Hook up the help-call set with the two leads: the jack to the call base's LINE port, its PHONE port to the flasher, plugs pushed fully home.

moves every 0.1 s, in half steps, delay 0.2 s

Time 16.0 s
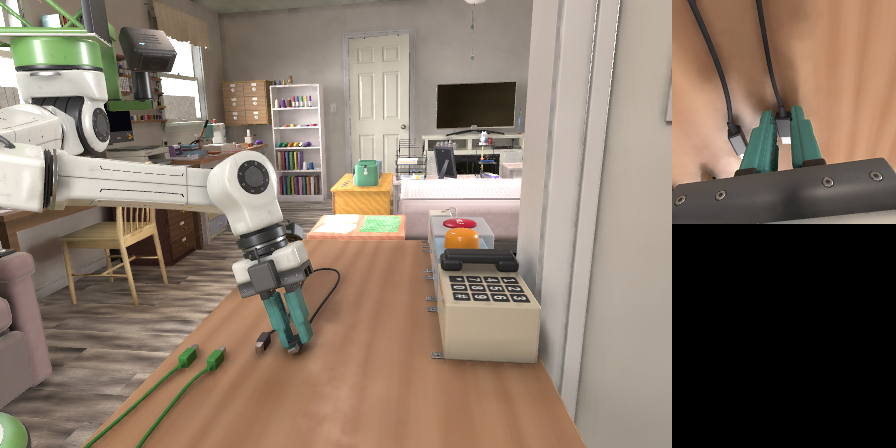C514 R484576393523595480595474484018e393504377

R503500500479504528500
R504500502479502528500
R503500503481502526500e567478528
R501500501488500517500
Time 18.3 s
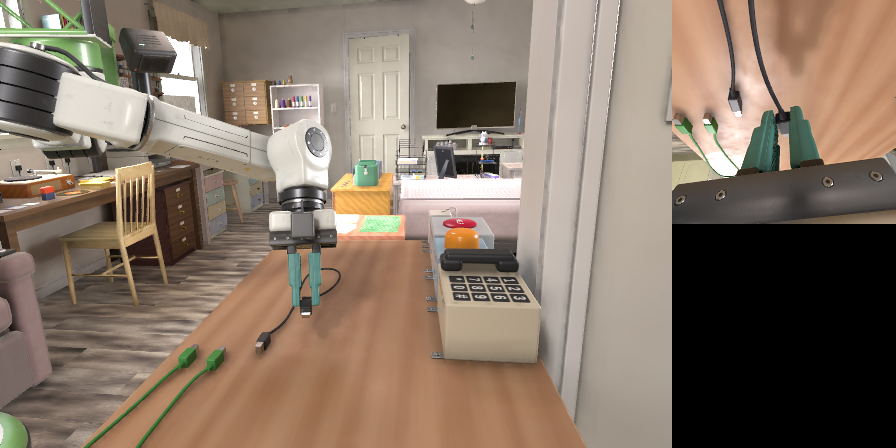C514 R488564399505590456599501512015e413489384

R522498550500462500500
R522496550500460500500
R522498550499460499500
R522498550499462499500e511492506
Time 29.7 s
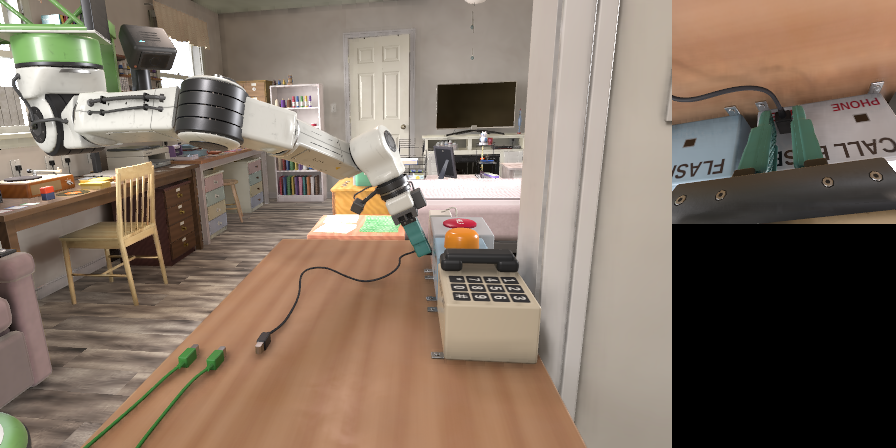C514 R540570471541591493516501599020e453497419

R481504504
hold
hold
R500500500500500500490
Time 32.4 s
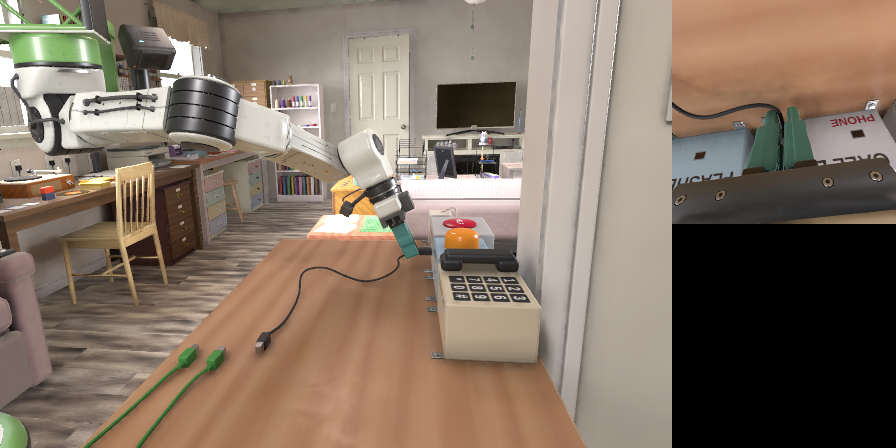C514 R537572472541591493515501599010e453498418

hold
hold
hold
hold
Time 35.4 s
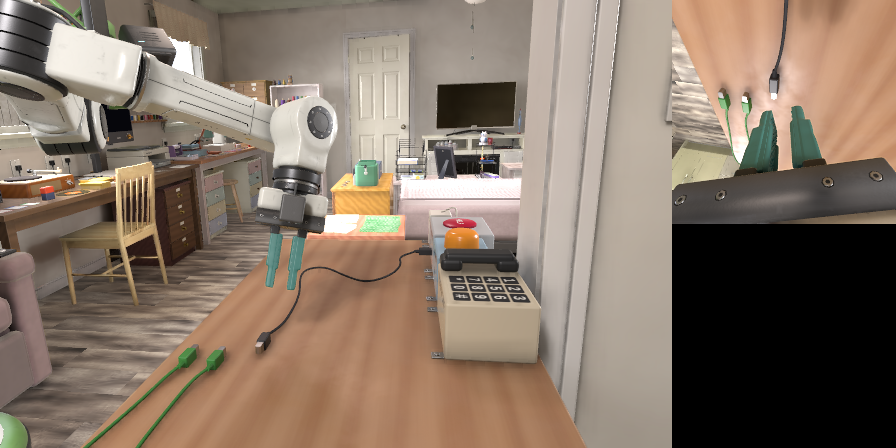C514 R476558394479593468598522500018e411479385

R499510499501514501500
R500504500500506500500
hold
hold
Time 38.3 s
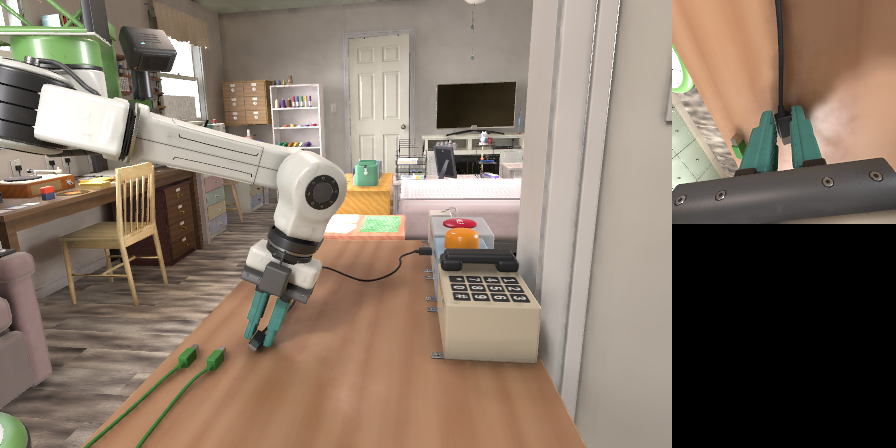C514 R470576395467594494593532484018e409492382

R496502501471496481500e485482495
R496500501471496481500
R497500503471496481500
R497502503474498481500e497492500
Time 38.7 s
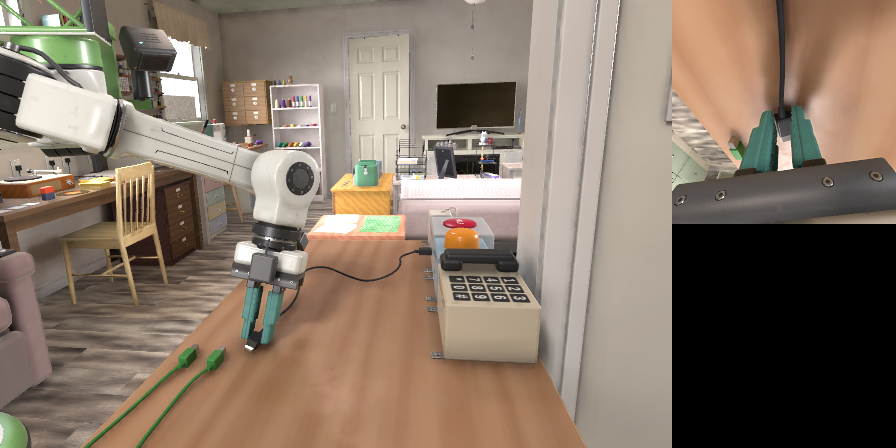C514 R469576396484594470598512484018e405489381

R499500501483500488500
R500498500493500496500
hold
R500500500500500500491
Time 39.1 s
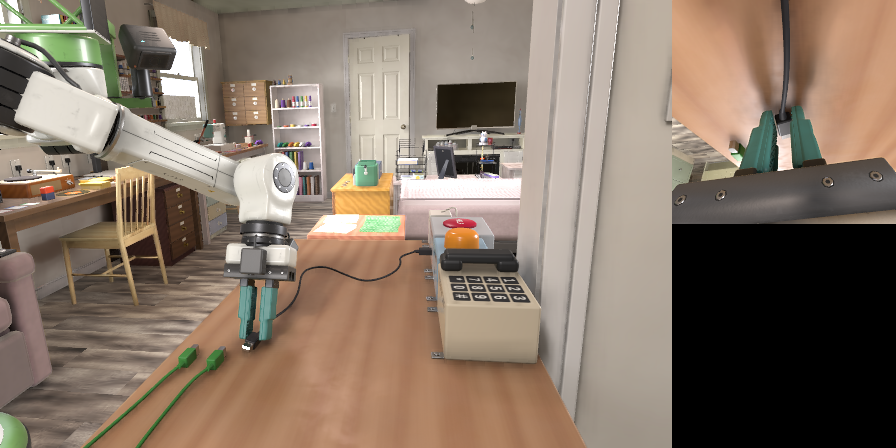C514 R469576396492591458599501483018e405488381

R500500500500500500482
hold
hold
hold
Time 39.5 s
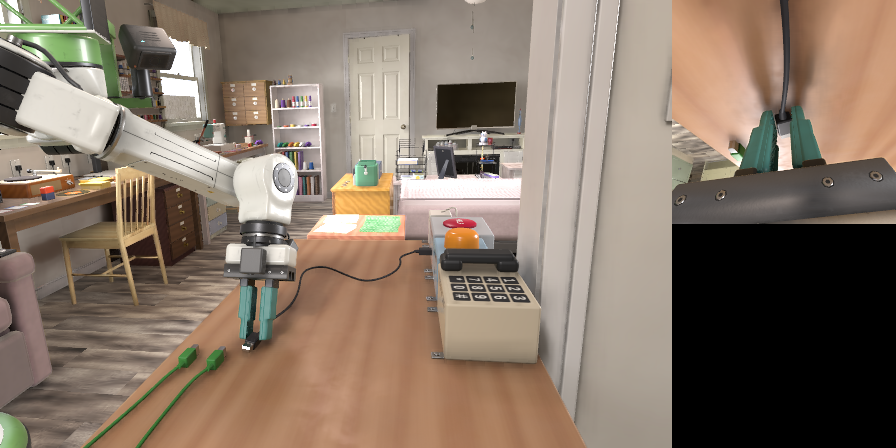C514 R469576396493590458599500484015e405488381

hold
R500486500500496500500
R500472500500492500500
R501452507500484500500
R506442521500478500500
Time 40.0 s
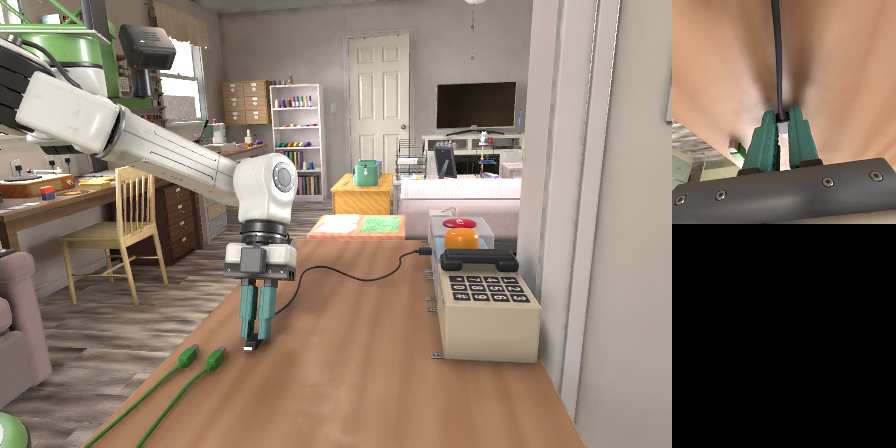C514 R469574396494590458599500486015e404486381

R520450550500472500500e515462513
R531472580500468500500e540476520
R536488600500466500500e560494526
R537496605500468500500e570506531
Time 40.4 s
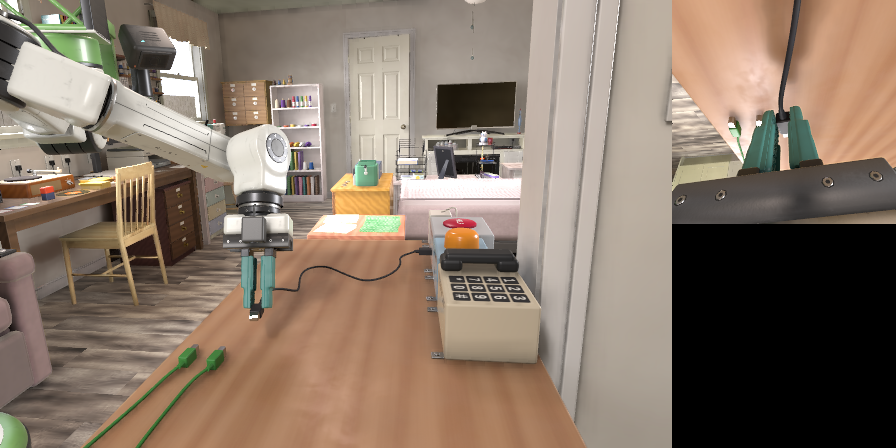C514 R472564403501590457600500503015e407479383

R539500606500468500500e572510534
R539500606500468500500e572506539
R539500606500466500500
R539498603500466500500
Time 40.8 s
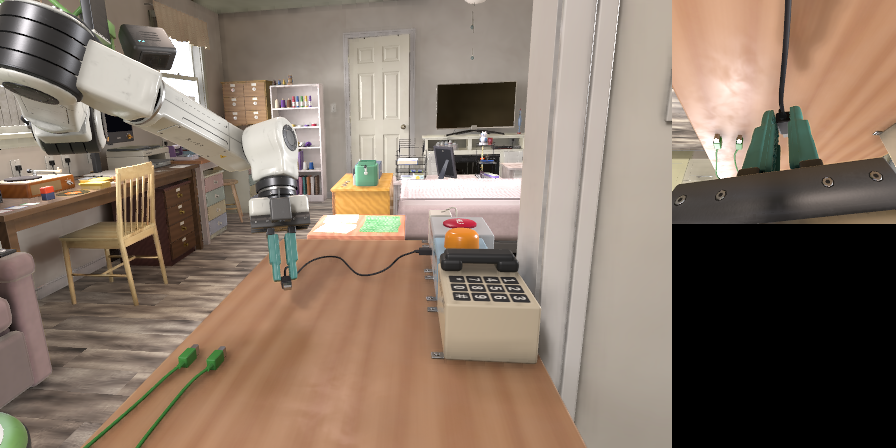C514 R480564426511590458596500527015e422480391

R539498603500468500500e568508549
R539498606501468499500e566506556
R539500606501468499500e563508559
R539500606500468500500e562508563
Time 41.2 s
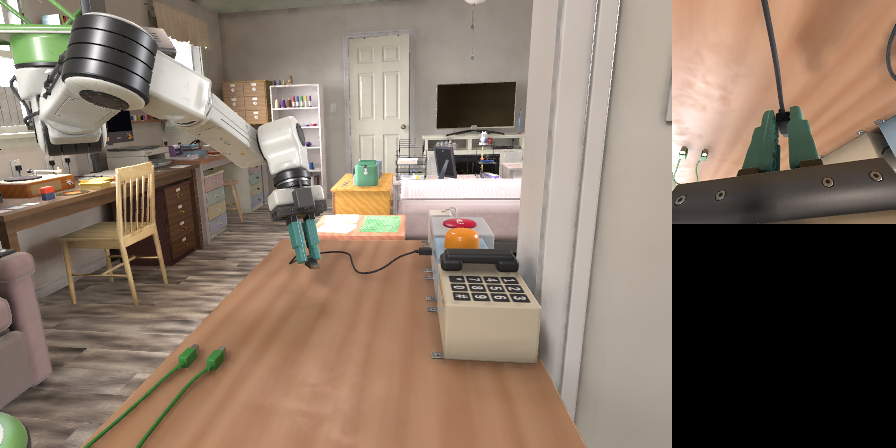C514 R488563448521590462587501549015e437482402

R539498606500466500500e557510564
R539498606500466500500e553512565
R539498603501468499500e547510565
R539498603501468499500e543508567
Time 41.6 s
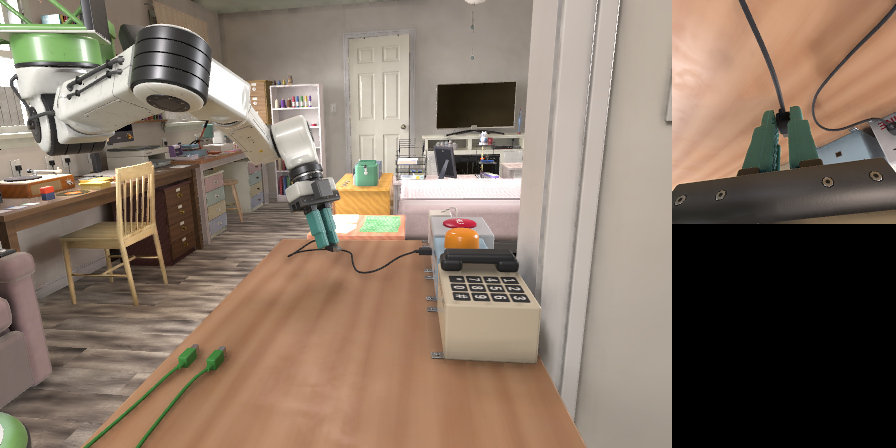C514 R496563471529590468572501569015e449484415

R537500605500468500500e540508569
R539500606500468500500e539514573
R546500602501466499500e533514570
R552502594501466499500e526510563
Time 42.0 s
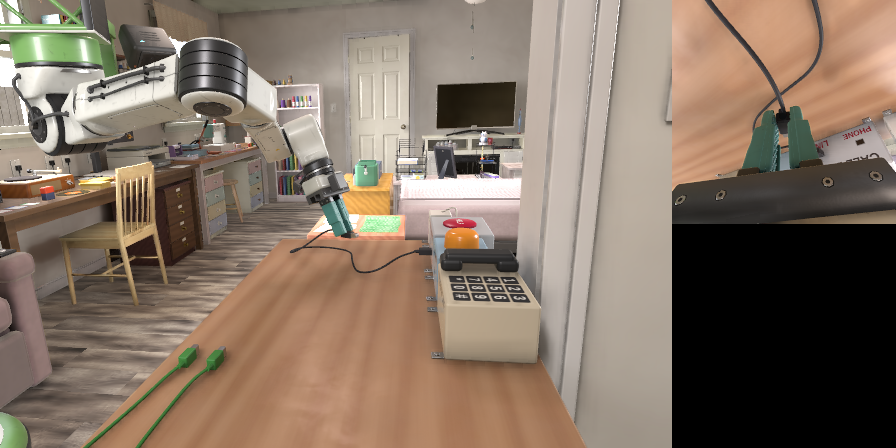C514 R505563493536590476554501584015e458486431

R560506573501468499500
R566510553500472500500
R570514531500478500500
R572516515500482497500e508518523
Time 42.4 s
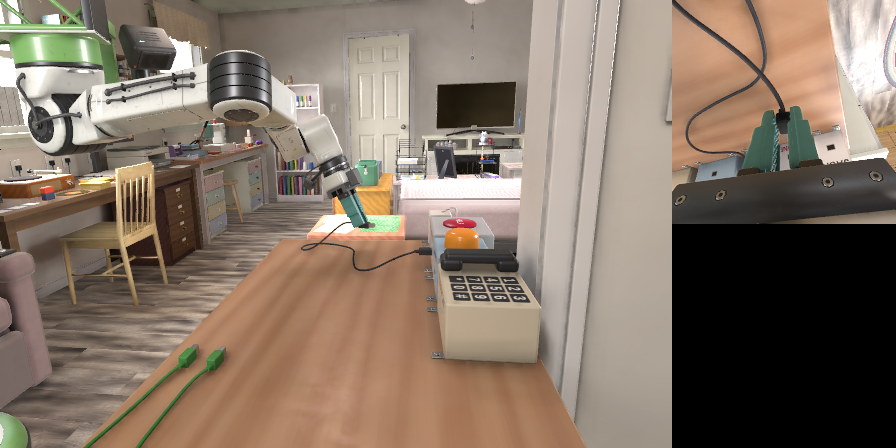C514 R516564511541590485533500594015e463489443

R574516500501484499500e505512517
R570516492501486499500
R554514491501490499500
R536508491499492499500
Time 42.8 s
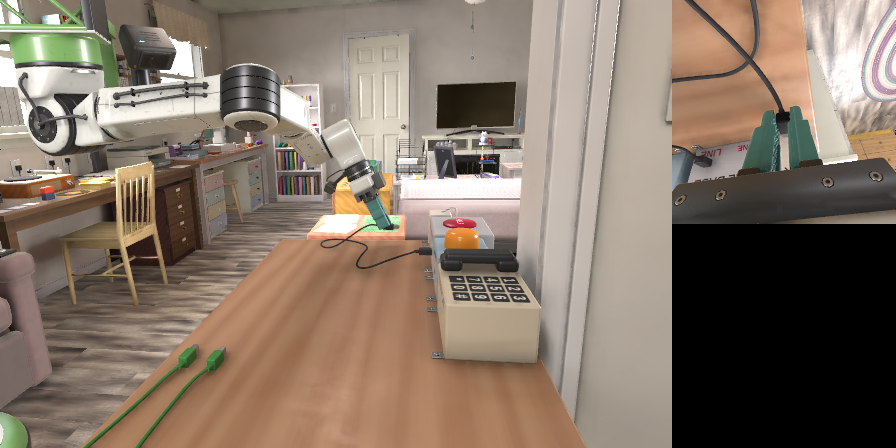C514 R531568514542590491520500598015e465493448

R517502495
R506500497
hold
hold
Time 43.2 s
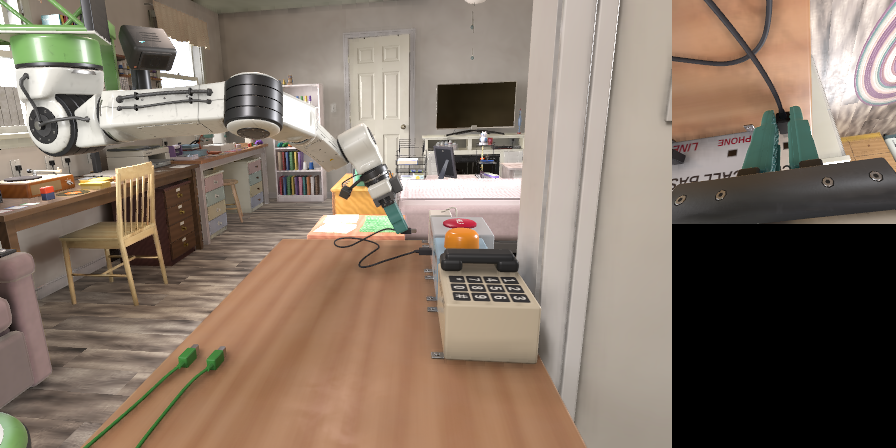C514 R538570513543590493515501599015e465495449

R506498495501500499500
R516498491
R520498489501502499500
R520500495
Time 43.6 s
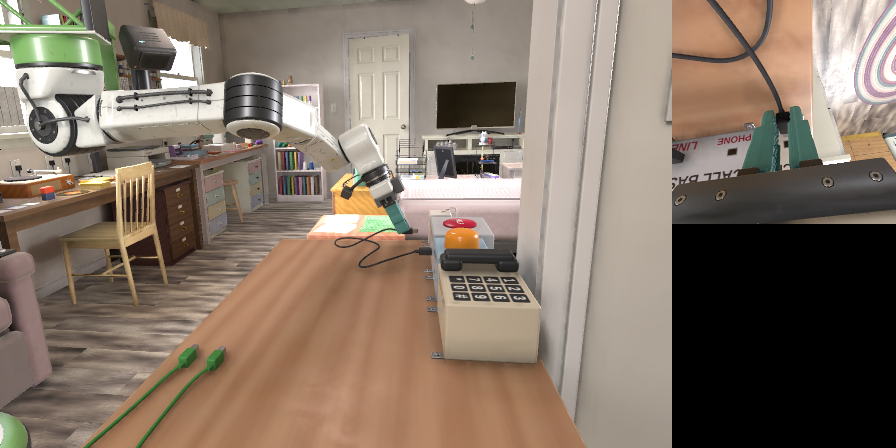C514 R540570512544590493515500599015e465495448

R520500495
R519498496
R519498496
R519500496
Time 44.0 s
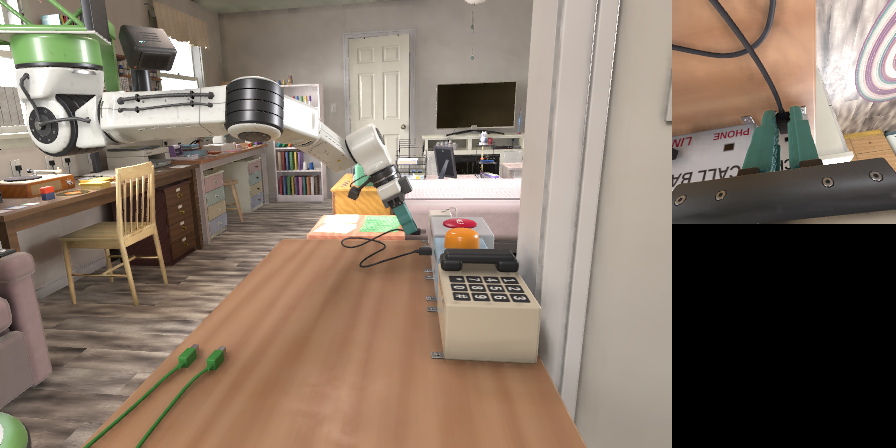C514 R544570511544590493516500599015e465497450

R520500495e501496510
R523500495500500497500
hold
hold
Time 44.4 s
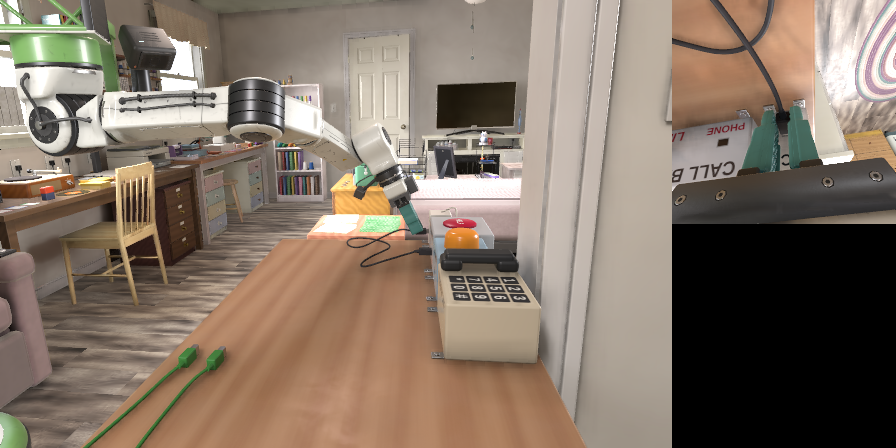C514 R547570511543590493516500599015e466497452

hold
hold
R520500495500500494500
R526500492499500493500
R524500494
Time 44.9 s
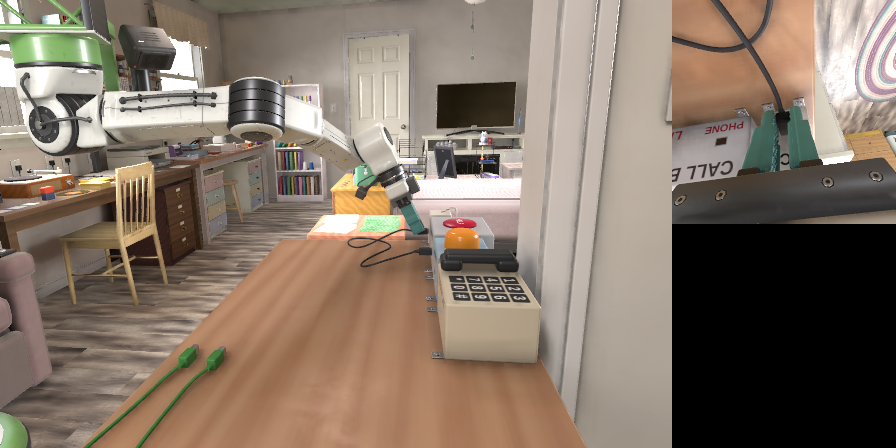C514 R547570510543590493516500599015e466497453

hold
hold
hold
R506500497500500497500
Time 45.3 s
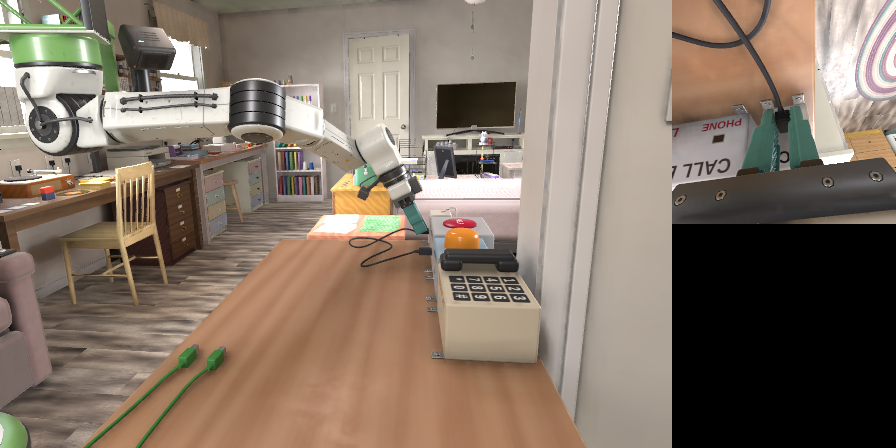C514 R549570510544590493516500599015e466497453

R499500499501500499500
R497500500
hold
hold
R499500499499502501510
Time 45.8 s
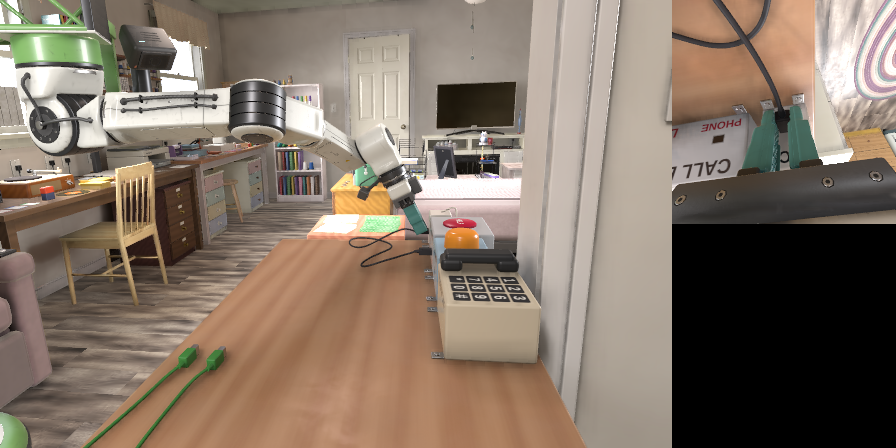C514 R549570510545589494516499599015e466497452

R497500500499500501508
R497500500500500500500
hold
hold
hold
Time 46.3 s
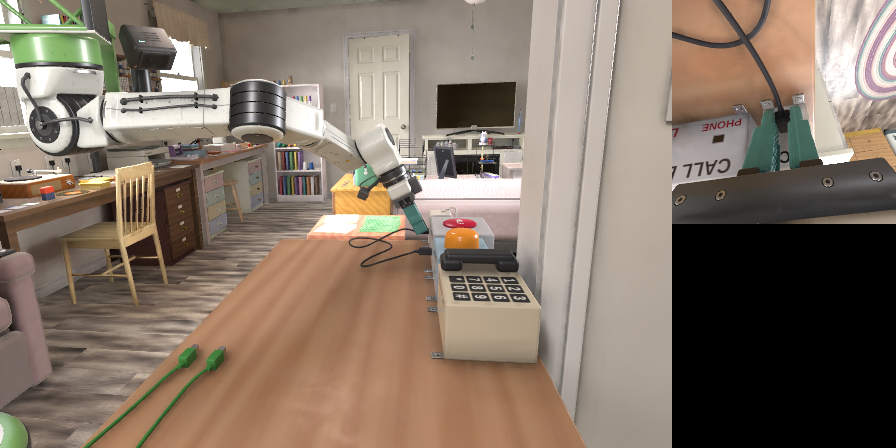C514 R549570510545589493516499599015e466498452

hold
R500498500
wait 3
R494488500499496501500
R486476500499492501500
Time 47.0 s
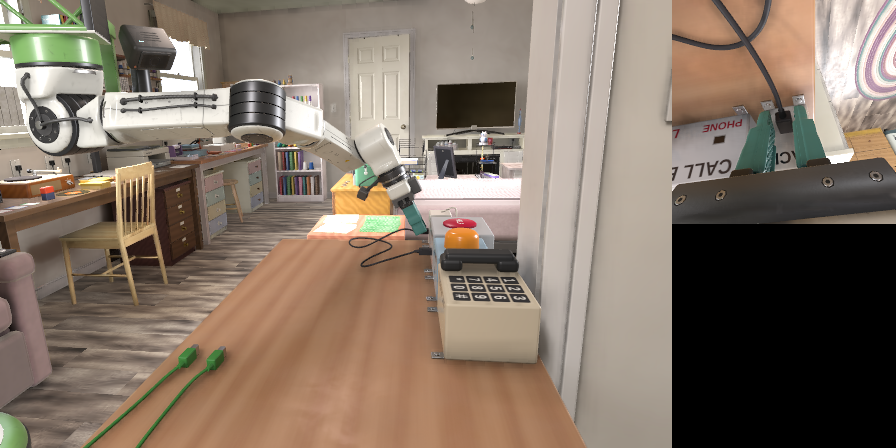C514 R549570510544589493516499599023e466497452

R473458495499484501500
R462452483497478503495e485456449
R451460456496474504500e477452428
R441478432496474504500e465458407
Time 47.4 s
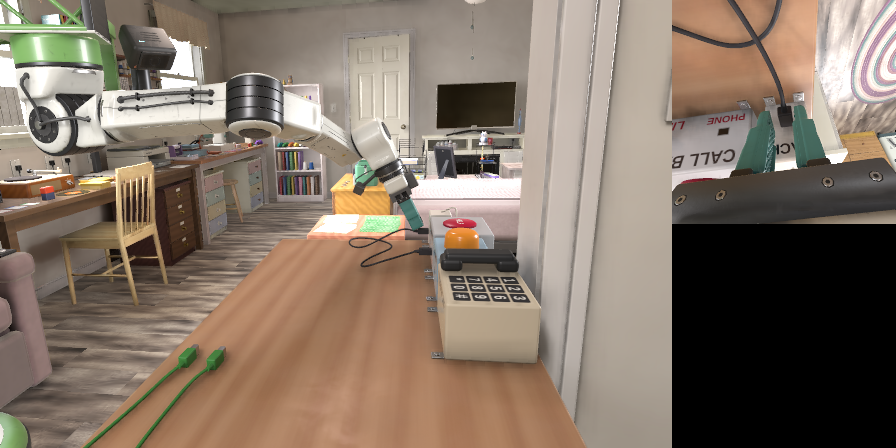C514 R545564509544590496508501600023e464491446

R436490414497474503500
R435496410496474501500
R435498410494474503500
R435498410494474503500e437474409
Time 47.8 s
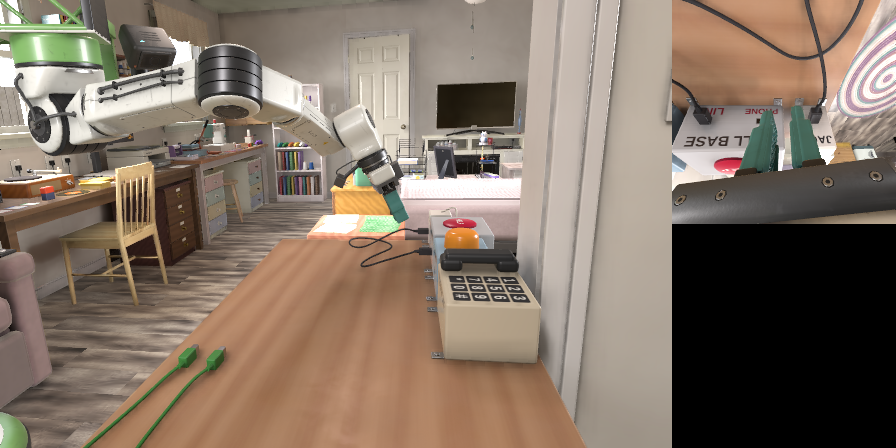C514 R532559495543590502488504599018e455485425

R437498409496474504500e431470414
R435498407496476504500e426472421
R435498410496476501500e421476424
R435498410496474501500e416476431
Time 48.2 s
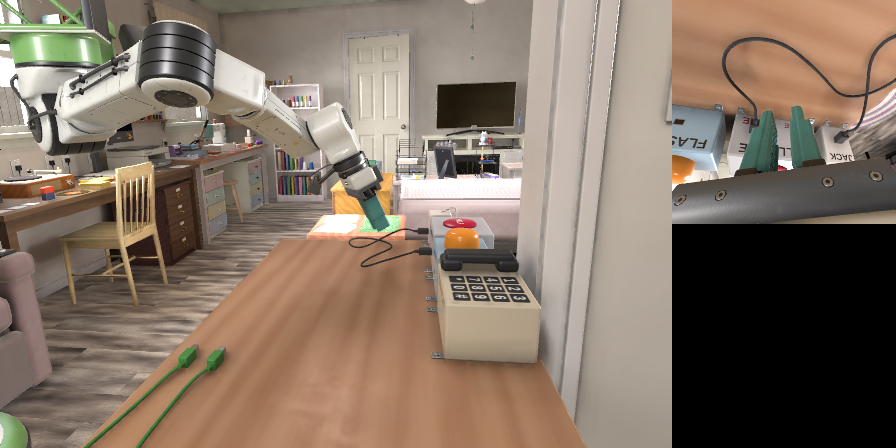C514 R519559476540591506470507595018e441479406

R437498409496474501500e413478436
R437498409496476501500e410474445
R436496412496476501500e407476450
R436498412494476500500e401502447
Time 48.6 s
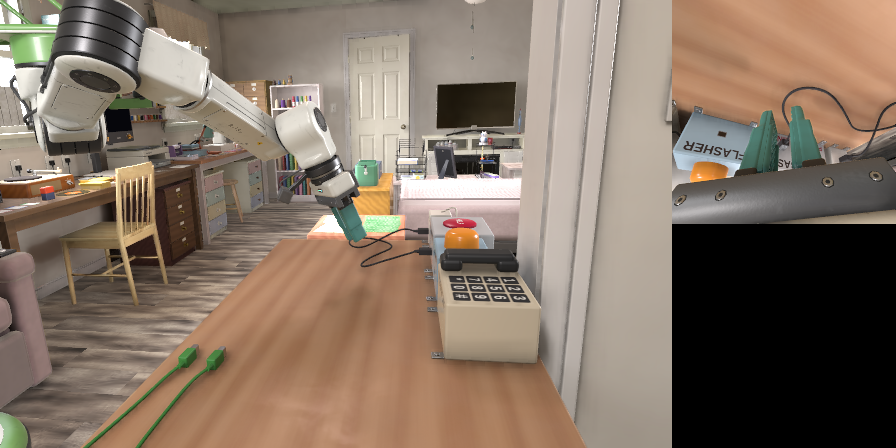C514 R505558456539592511453510587018e422474392

R437498409494474500500e398506453
R437498409494474500500e399488465
R436496412494476500500e399496471
R436496412494476500500e398512472
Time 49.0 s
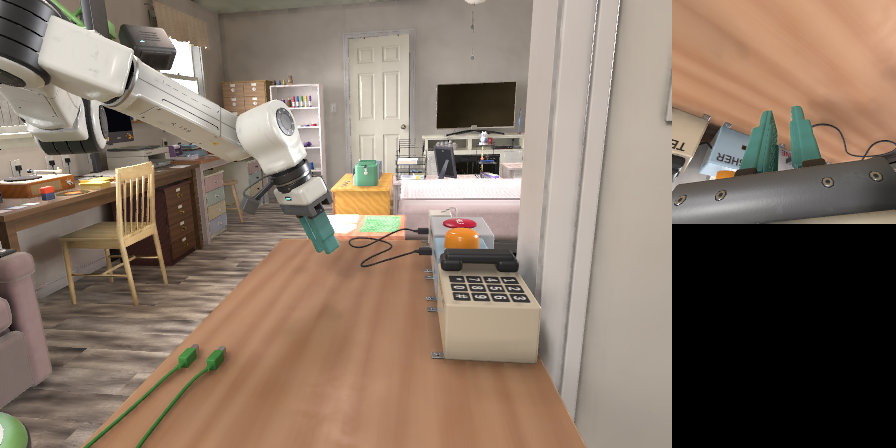C514 R491558437537592514437513577018e400473383

R435498410497474500500
R435498410496474498500
R437498409494474500500
R438496410494474500500
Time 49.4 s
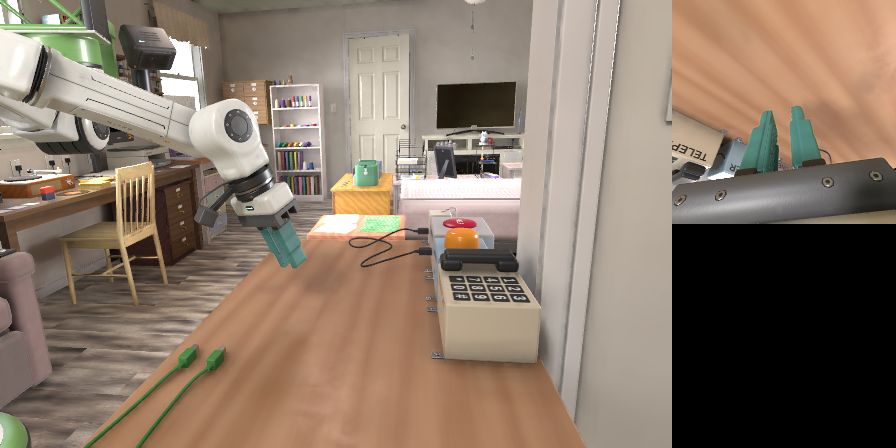C514 R478557418535592518425516564018e379474379

R438496410496474498500e422506502
R435498410496474498500e426512503
R439500414494472497500e435520503
R445504423494470497500e448526502
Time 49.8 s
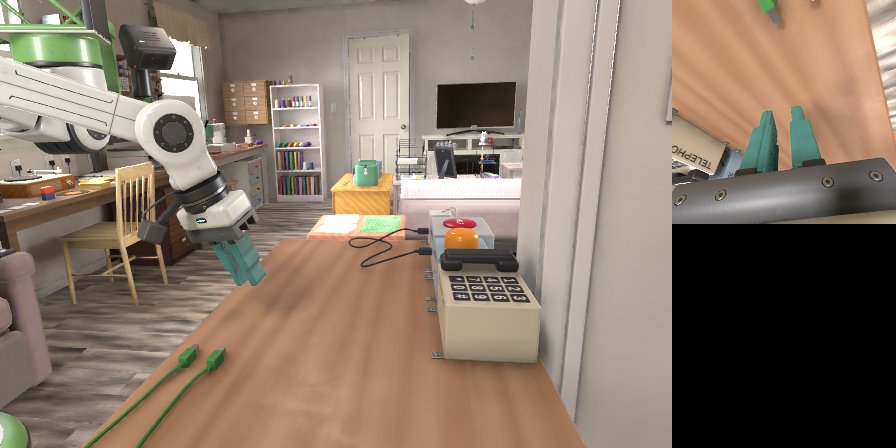C514 R464557399532592521415519548018e362475379

R464512449494468497500e472528499
R482516475494470497500e493528496
R495514491497478497500e502518496
R499510496499486499500
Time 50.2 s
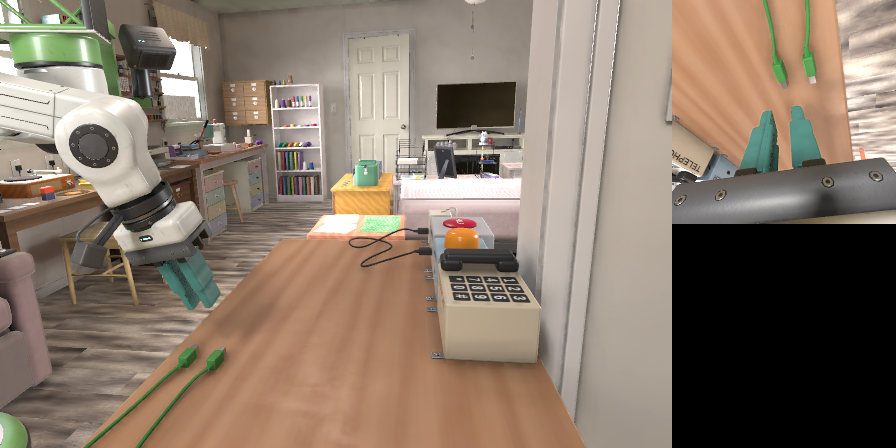C514 R455558385530592524407523528018e355481379

hold
hold
hold
R500502500496500498500
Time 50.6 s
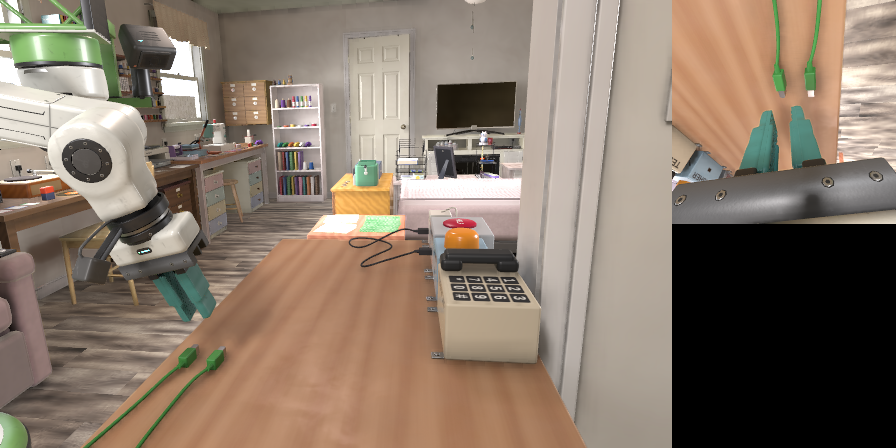C514 R454560384528592526405524519018e355482378

R501508499492502497500
R502516496486504494500
R503522494479506492500
R503528494473508489500
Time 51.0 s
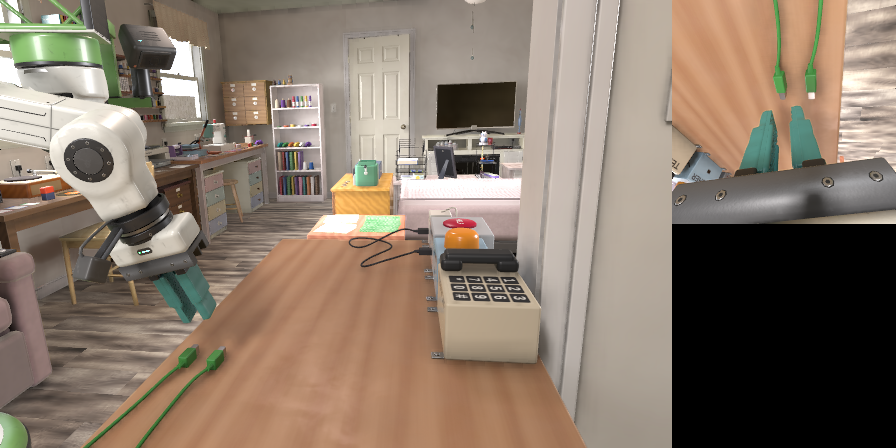C514 R454561384530593522405526519018e354482379

R503530494471510489500
R503530494472510488500
R504528496473508489500
R503526494479508492500e487544495
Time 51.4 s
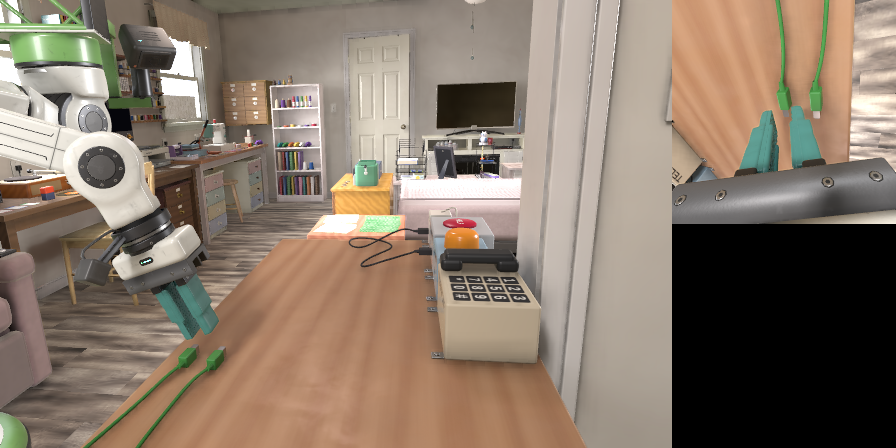C514 R455567383537593502409536519018e352484379

R503524494486506494500e494540497
R503520497493502496500e496534498
R501518499e496524498
R501512499e501512499
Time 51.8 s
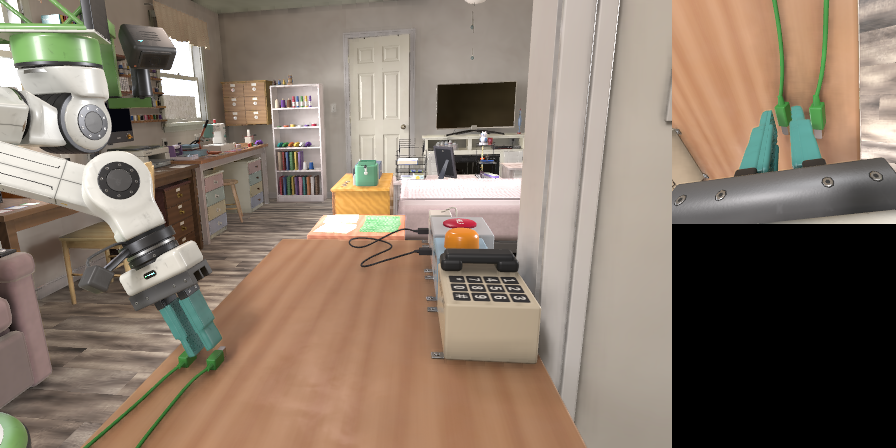C514 R456573382542590488412543518018e350493378

R504508499e510506499
R510504499e511506498
R514502498e513504496
R514504498e516504496
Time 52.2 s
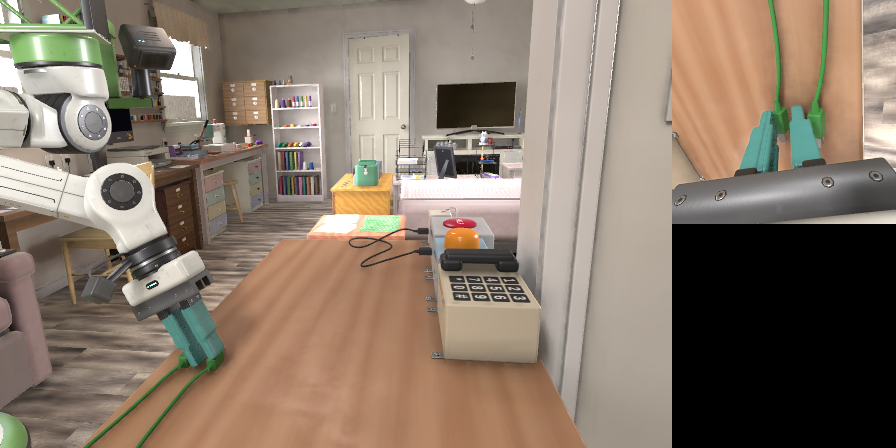C514 R456575382543590488412544518018e351494378

R511504498e516496496
R509504497511496509500e528470495
R506504497522492518500
R506504497528492521500
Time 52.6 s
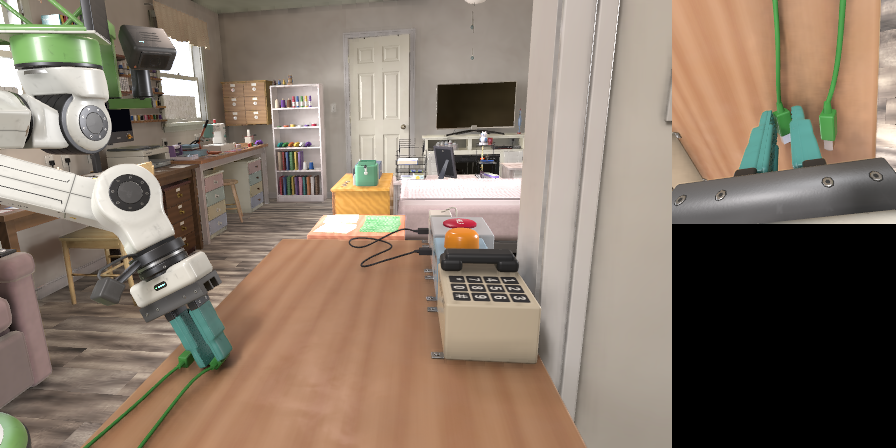C514 R459575381541591491411542518018e355492377

R504500499529492519500
R504498499528494518500
R504498499529494519500
R506500500529494519500
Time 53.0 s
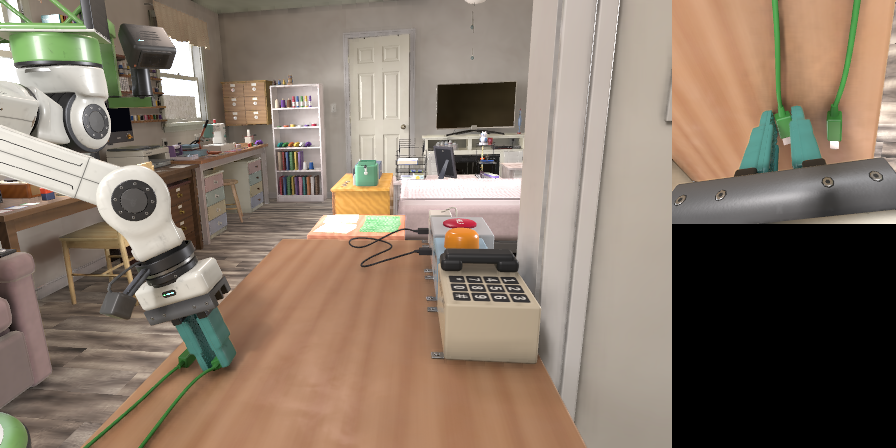C514 R460576380528595512405525520018e366484376

R504500502530496521500
R501500501530498521500e544526497
R500500500528498518500
R500500500518500511500
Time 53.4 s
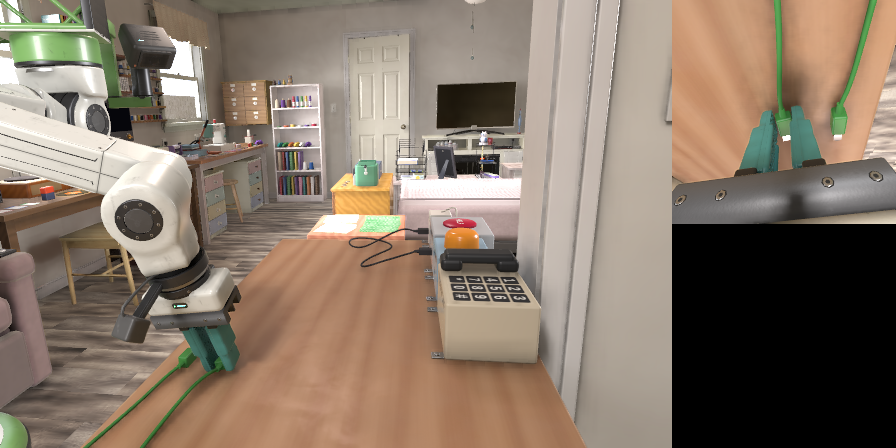C514 R461576380515594531402509520018e375490375

hold
R500500500
R500500500500500500491
R500500500500500500482
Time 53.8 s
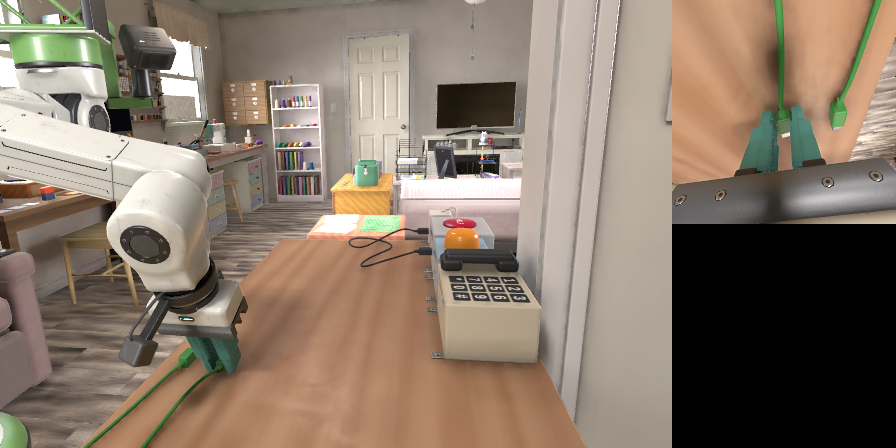C514 R461576381509591541402500520018e378492375

hold
hold
hold
hold
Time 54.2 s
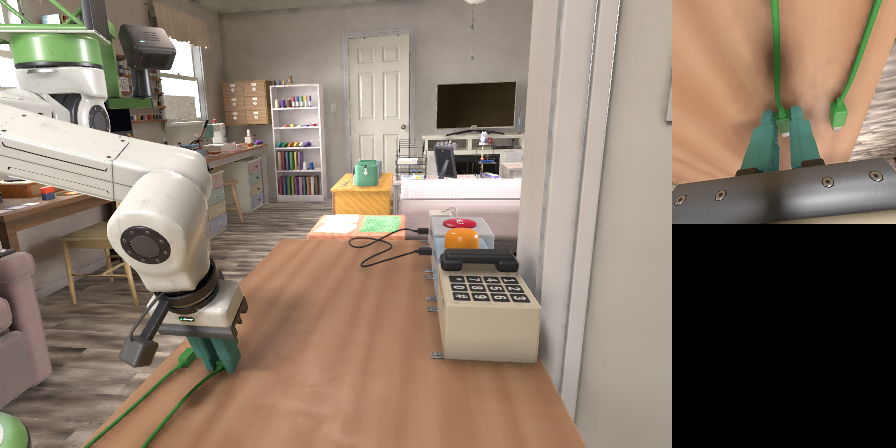C514 R461576381509591541402500520015e378492375

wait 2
R500488500500502500500
R500472500500508500500
R501452504500516500500e484462504
R508440512500522500500e484448507
